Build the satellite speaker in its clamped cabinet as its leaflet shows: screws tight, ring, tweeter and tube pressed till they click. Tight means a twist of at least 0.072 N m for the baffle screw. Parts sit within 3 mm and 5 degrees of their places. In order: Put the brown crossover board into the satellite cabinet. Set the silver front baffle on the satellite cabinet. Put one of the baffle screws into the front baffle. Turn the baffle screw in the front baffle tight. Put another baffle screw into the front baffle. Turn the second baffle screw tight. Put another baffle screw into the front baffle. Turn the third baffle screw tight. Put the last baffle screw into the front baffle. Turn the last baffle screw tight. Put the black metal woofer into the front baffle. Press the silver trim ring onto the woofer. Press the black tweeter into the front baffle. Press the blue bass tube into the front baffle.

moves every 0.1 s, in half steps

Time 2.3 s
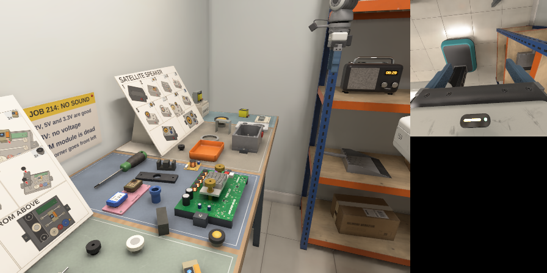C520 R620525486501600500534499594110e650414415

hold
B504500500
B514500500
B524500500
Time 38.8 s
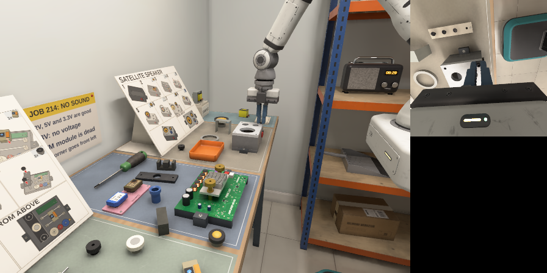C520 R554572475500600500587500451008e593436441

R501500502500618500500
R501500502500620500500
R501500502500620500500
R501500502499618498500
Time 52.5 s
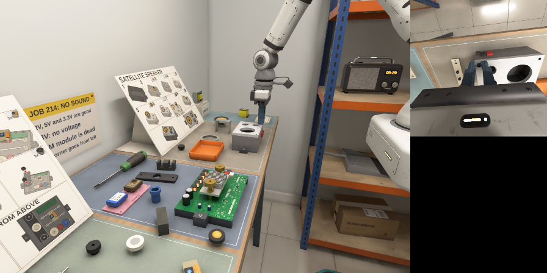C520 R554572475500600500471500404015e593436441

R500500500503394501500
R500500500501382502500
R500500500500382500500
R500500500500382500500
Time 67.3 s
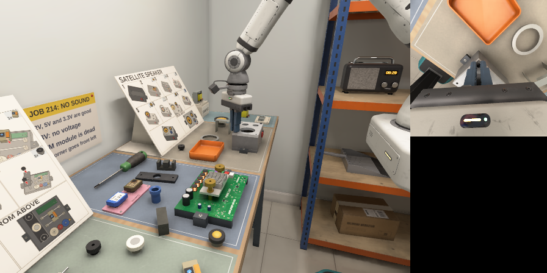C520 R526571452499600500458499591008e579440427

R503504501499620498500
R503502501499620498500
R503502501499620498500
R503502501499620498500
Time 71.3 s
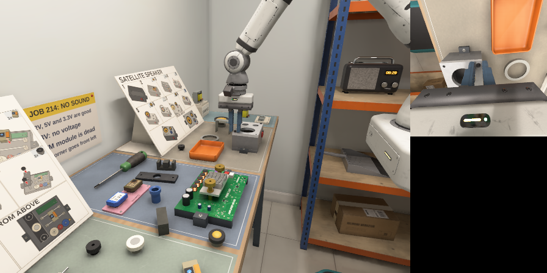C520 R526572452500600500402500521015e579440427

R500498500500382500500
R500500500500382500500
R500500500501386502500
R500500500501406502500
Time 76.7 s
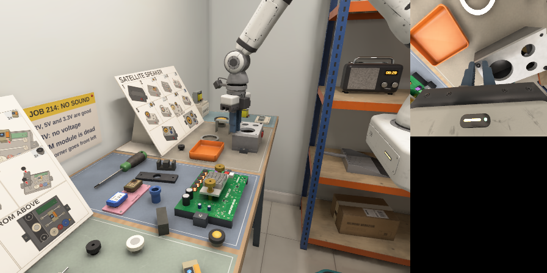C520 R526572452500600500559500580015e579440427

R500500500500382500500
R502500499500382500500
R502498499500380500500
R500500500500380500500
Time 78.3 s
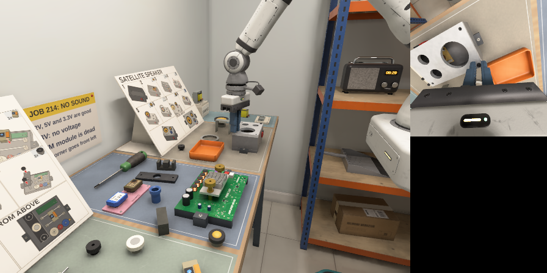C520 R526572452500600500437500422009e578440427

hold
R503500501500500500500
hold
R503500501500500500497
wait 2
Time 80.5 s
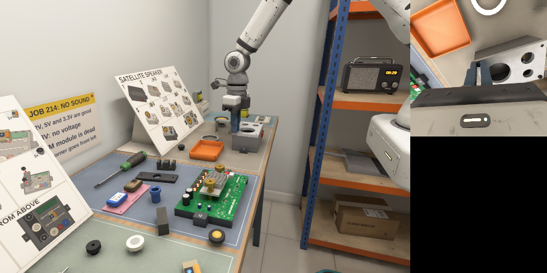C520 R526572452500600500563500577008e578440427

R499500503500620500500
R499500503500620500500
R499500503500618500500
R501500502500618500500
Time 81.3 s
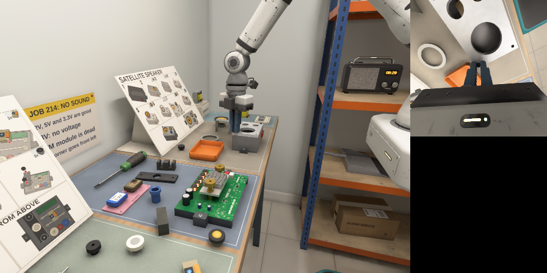C520 R526572452500600500562500421008e578440427

R501500502500618500500
R501500502500614500500
R501500502500594500500
R501500502500564500507
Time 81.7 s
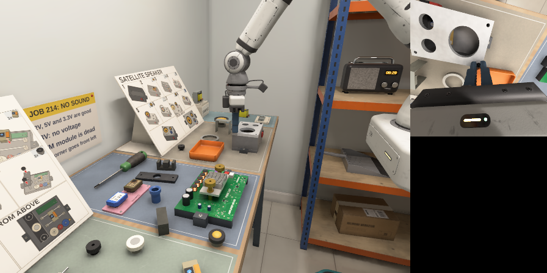C520 R526572452500600500491500400008e578440427

R503500501500512500500
R503500501500460500500
R500500500500420500500
R500500500500394500500
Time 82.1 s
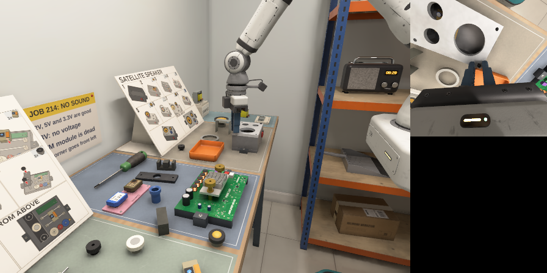C520 R526572452500600500527500404015e579440428

R500500500500382500500
R500500500500382500500
R500498500501382502500
R500498500501382502500
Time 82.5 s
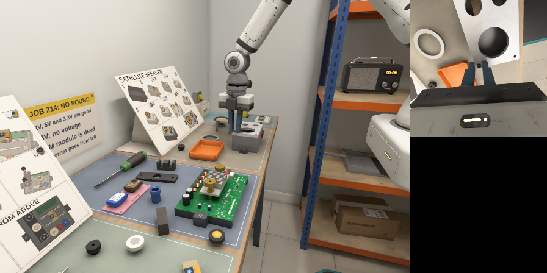C520 R526572452500600500592500460015e578440428

R500500500500382500500
R500500500500380500500
R500500500500380500500
R502500499500382500500
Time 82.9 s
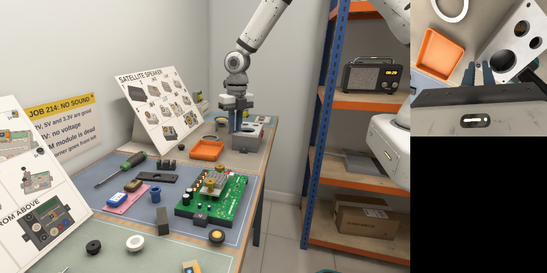C520 R526572453500600500593500537015e578440428

R500500500500382500500
R500500500500382500500
R500498500500382500500
R502498499500382500500
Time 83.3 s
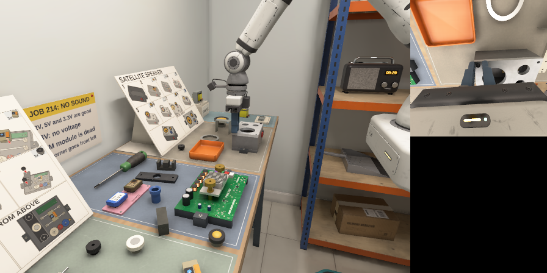C520 R526572452500600500520500598015e578440428

R500500500500382500500
R500500500500382500500
R500500500501380502500
R500500500501380502500
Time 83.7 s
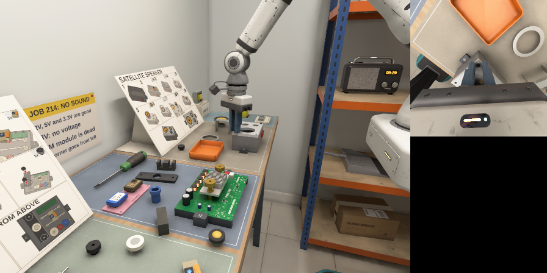C520 R526572452500600500436500577015e578440427

R500500500500382500500
R500500500500382500500
R500498500500382500500
R502498499500382500500
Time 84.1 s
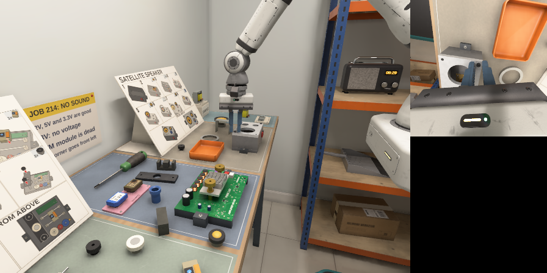C520 R526572452500600500400500498015e578440428

R500500500500382500500
R500500500501386502500
R500500500501406502500
R502498499500432500492
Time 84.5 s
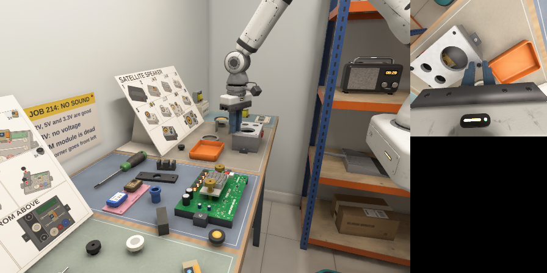C520 R526572452500600501429500430015e578440427

R500500500500464500500
R500500500500488500500
hold
hold
hold
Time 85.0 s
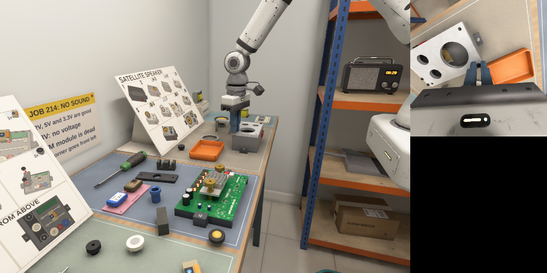C520 R526572452500600500437500422008e578440427

R501498502500500500497
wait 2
R501498502500526500500
R501498502500554500500
R501498502500584500500
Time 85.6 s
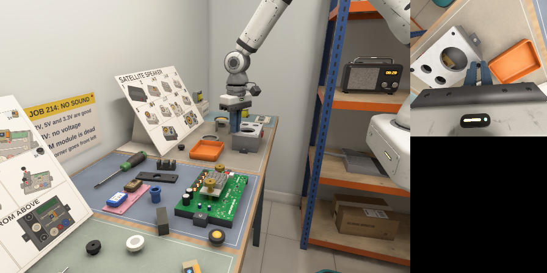C520 R526572452500600500418500442008e578440427

R501500502500608500500
R501500502500616500500
R500498500499618498500
R500500500499618498500
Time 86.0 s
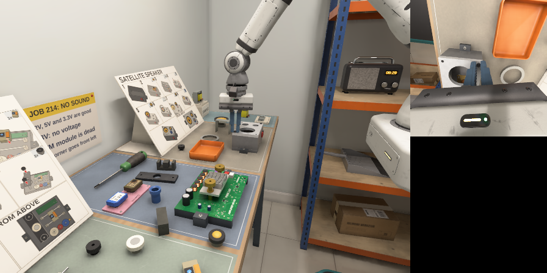C520 R526572452500600500403500525008e578440428

R500500500500618500500
R500500500502618499500
R500500500500620500500
R500500500500620500500
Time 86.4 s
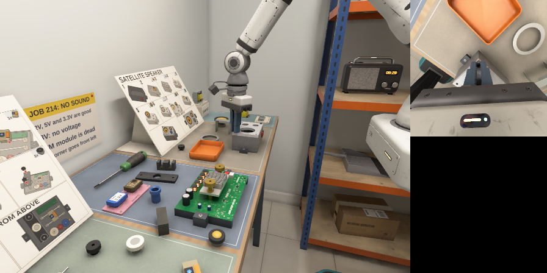C520 R526572452500600500459500591008e578440427

R500500500500618500500
R501500502500618500500
R501500502500618500500
R501500502500618500500
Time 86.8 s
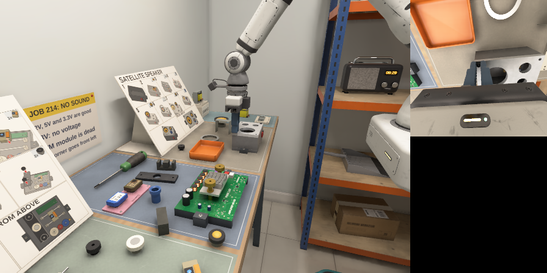C520 R526572452500600500545500589008e578440427

R499500503500618500500
R499500503500618500500
R501500502500620500500
R501500502500620500500
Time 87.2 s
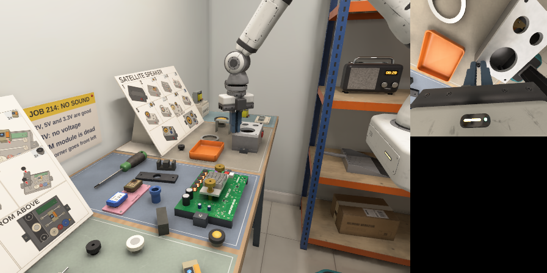C520 R526572452500600500598500521008e578440427

R501500502500618500500
R501500502500618500500
R501500502500618500500
R501500502500618500500
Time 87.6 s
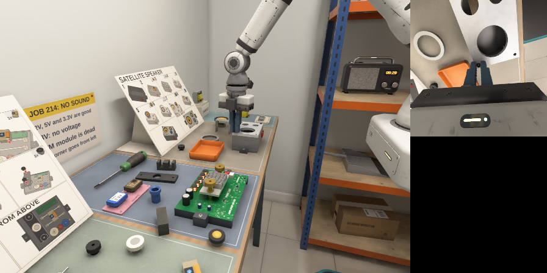C520 R526572452500600500578500438008e578440427

R501498502500618500500
R501500502500618500500
R501500502500616500500
R501500502499594498500
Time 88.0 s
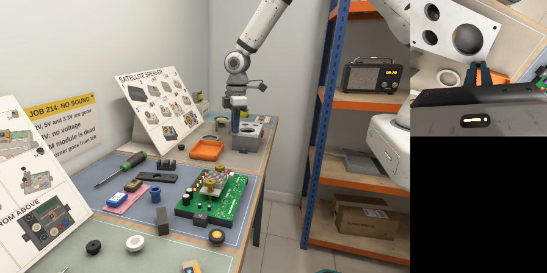C520 R526572452500600500504500400008e578440427

R501498502499564498507
R501498502500512500500
R501498502501460502500
R502500499501418502500
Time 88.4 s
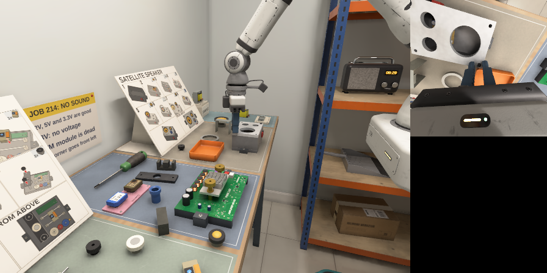C520 R526572453500600500508500400015e578440428

R502500499502394499500
R500500500502384499500
R500500500500382500500
R500500500498382501500
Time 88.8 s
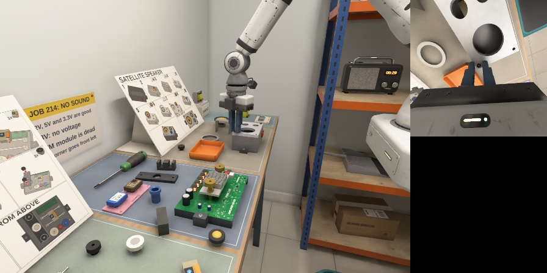C520 R526572452500600500581500441015e578440427

R500500500500382500500
R500500500500380500500
R500500500500380500500
R500498500500382500500
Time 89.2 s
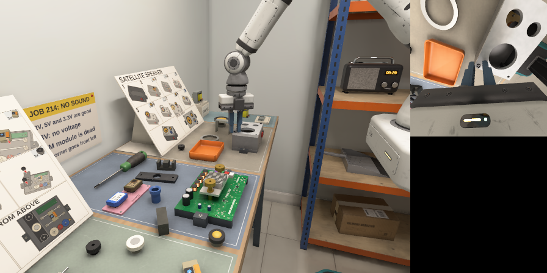C520 R526572453500600500596500527015e578441428

R502498499500382500500
R502500499500382500500
R500500500500382500500
R500500500500382500500
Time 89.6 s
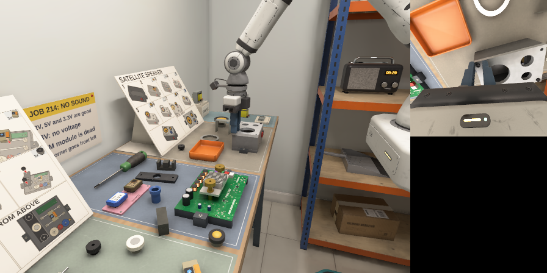C520 R526572452500600500540500592015e578440427

R500500500500380500500
R500500500500380500500
R500498500500382500500
R500498500500382500500
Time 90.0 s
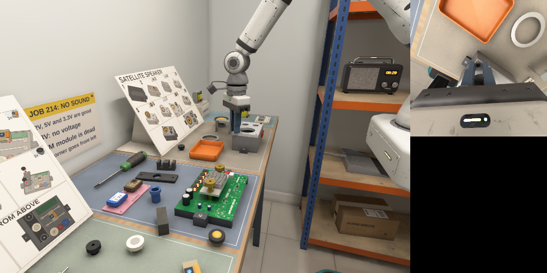C520 R526572452500600500454500589015e578440427

R500500500501382502500
R500500500501382502500
R500500500500386500500
R500500500500406500500
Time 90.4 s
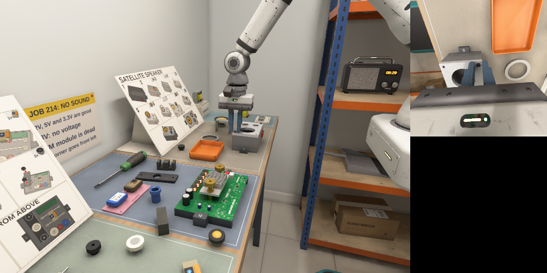C520 R526572452500600500403500523015e578440427

R500500500500432500485
R502498499500464500500
R500498500500488500500
R500500500
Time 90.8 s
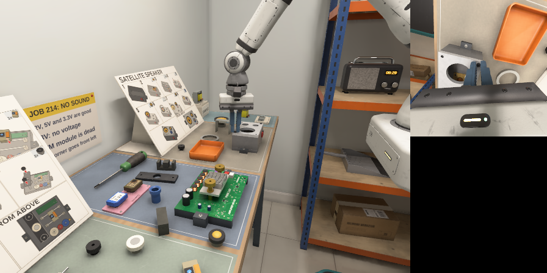C520 R526572452500600500400500500008e578440427

hold
hold
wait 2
R500500500500522500500
R500500500500550500500
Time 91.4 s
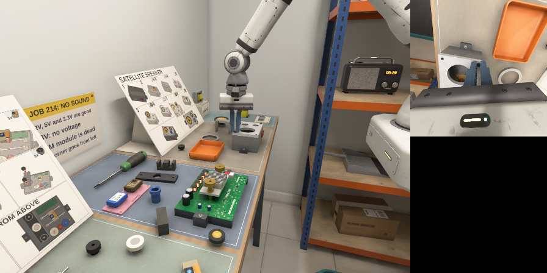C520 R526572452500600500401500512008e578440427

R500500500500576500500
R500500500500596500500
R500500500500606500500
R500500500500610500500
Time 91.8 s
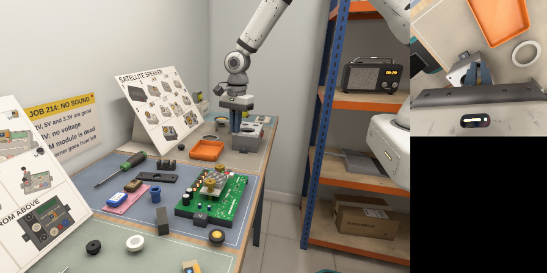C520 R526572452500600500433500575008e578440427

R500500500500610500500
R500500500500608500500
R500500500500608500500
R501500502499608498500
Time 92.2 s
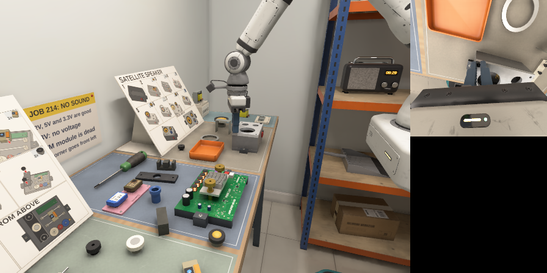C520 R526572452500600501509500600008e578440427

R501500502499608498500
R501500502500610500500
R501500502500610500500
R501500502500610500500
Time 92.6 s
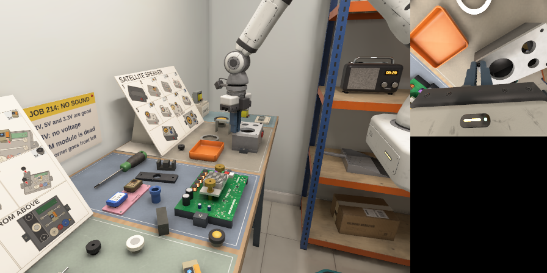C520 R526572452500600500579500561008e578440427

R501500502500608500500
R501500502500604500500
R500500500500500500500
hold
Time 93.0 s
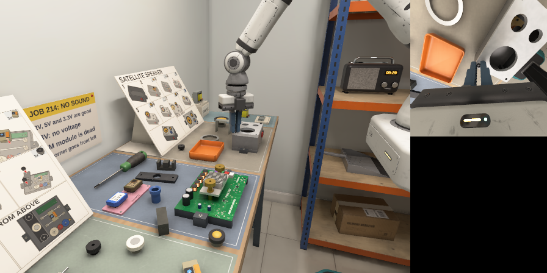C520 R526572452500600500594500534008e578440428

hold
hold
hold
R502500499500504500500
R502500499500522500500
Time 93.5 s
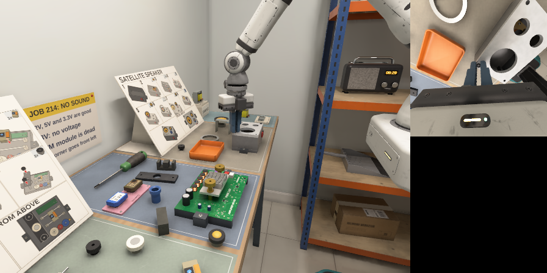C520 R526572452500600500595500532008e578440427

R500500500500546500500
R500500500500576500500
R500500500500598500500
R500500500500606500500
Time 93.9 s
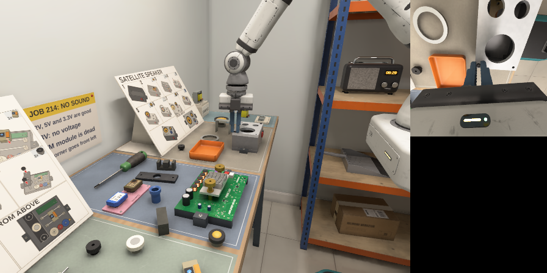C520 R526572452500600500596500473008e578440427

R500500500500604500500
R502500499500586500500
R500500500500562500500
R500500500500534500500
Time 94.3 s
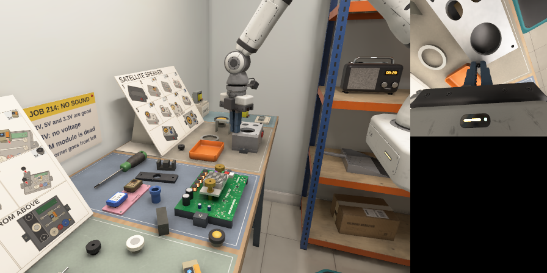C520 R526572452500600500567500426008e578440427

hold
hold
R500500500500500500510
R500500500500500500509
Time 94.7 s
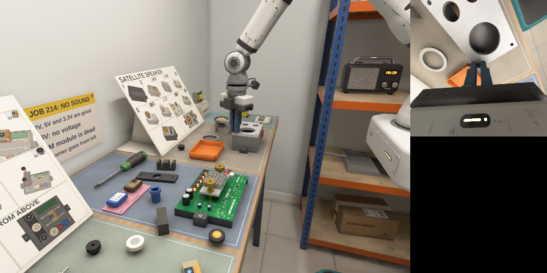C520 R526572452500600500565500424011e578440427

hold
hold
hold
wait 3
R503484505500488500500
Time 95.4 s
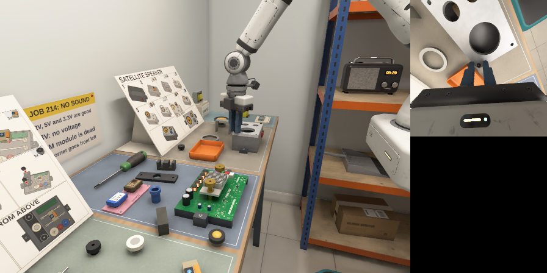C520 R526572452500600500566500425017e578440427

R508472516500472500500
R515478537500446500500
R524492555500420500500
R525500568500406500500
